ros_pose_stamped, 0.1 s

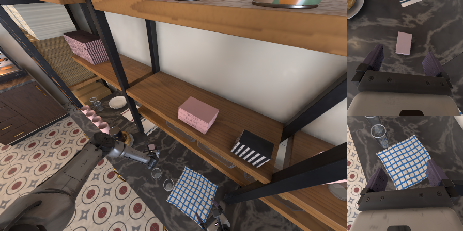R 333 -95 200, 46 66 -59, 88 -45 17, 94. L 488 378 94, 54 52 -66, 68 -73 -1, 94. Base. Head 29 49. Camera 229 37 955, 58 32 -75, 48 -88 0
right_pose: {position: {x: 0.3329, y: -0.0951, z: 0.1995}, orientation: {x: -0.742, y: -0.496, z: -0.419, w: 0.166}}
right_gripper: {position: 0.0940}
left_pose: {position: {x: 0.4883, y: 0.3779, z: 0.0940}, orientation: {x: -0.849, y: -0.333, z: -0.380, w: 0.155}}
left_gripper: {position: 0.0940}
base: {forward: 0.0000, left: 0.0000, turn_left: 0.000}
head: {pan: 0.500, tilt: 0.851}

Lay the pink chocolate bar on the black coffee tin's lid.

right_pose: {position: {x: 0.3330, y: -0.0952, z: 0.1996}, orientation: {x: -0.742, y: -0.496, z: -0.419, w: 0.166}}
left_pose: {position: {x: 0.4914, y: 0.3809, z: 0.0906}, orientation: {x: -0.849, y: -0.333, z: -0.380, w: 0.152}}
base: {forward: 0.0000, left: 0.0001, turn_left: 0.000}
